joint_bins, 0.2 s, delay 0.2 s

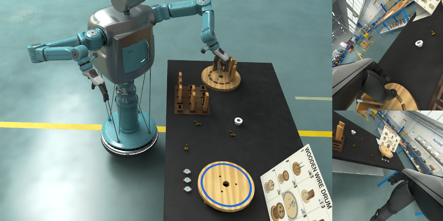R joints 93 107 -65 133 -92 72 -151, 358 -418 1103, 0 0 -100, 100 0 0, 96, tips 15 -12 123, 21 106 124, 4 106 125. L joints 117 49 -114 101 63 -72 84, 579 294 1022, 0 1 -100, -90 -44 0, 16, tips 15 -25 124, 15 -69 125, 7 -43 74. Torso joints 305. Base. Camera 1451 -1032 2157, -51 51 -69, 69 72 2

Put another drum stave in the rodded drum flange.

128 128 128 128 128 128 128 255 128 128 128 128 128 128 128 128 128 122 98 137 121 134 105 159 43 128 128 128 128 128 128 128 128 128 128 128 128 128
